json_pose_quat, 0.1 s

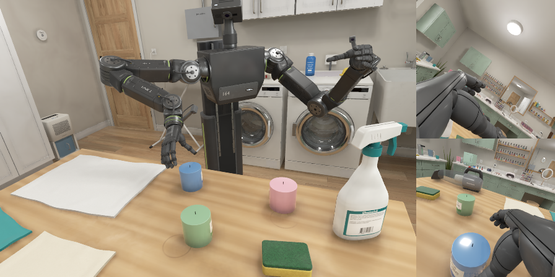R 446 -356 94, 42 26 -87, 71 -69 14, 81, tips 12 -23 96, 18 101 96, 3 102 98, -10 103 94, -24 99 77. L 578 104 368, -6 -100 0, -94 6 -33, 81, tips 13 10 103, 18 -89 104, 3 -89 105, -11 -90 102, -24 -88 86. Camera 1148 -503 467, -87 29 -40, 34 94 -8
{"right": {"position": [0.446, -0.356, 0.094], "rotation": [0.032, -0.883, -0.394, -0.254], "gripper": 0.081, "thumb": [0.012, -0.023, 0.096], "index": [0.018, 0.101, 0.096], "middle": [0.003, 0.102, 0.098], "ring": [-0.010, 0.103, 0.094], "little": [-0.024, 0.099, 0.077]}, "left": {"position": [0.578, 0.104, 0.368], "rotation": [0.429, 0.390, -0.589, 0.563], "gripper": 0.081, "thumb": [0.013, 0.010, 0.103], "index": [0.018, -0.089, 0.104], "middle": [0.003, -0.089, 0.105], "ring": [-0.011, -0.090, 0.102], "little": [-0.024, -0.088, 0.086]}}

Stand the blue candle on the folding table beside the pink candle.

{"right": {"position": [0.445, -0.358, 0.094], "rotation": [0.033, -0.884, -0.393, -0.250], "index": [0.018, 0.102, 0.097], "ring": [-0.010, 0.102, 0.094], "little": [-0.023, 0.099, 0.077]}, "left": {"position": [0.578, 0.103, 0.369], "rotation": [0.428, 0.390, -0.589, 0.563]}}
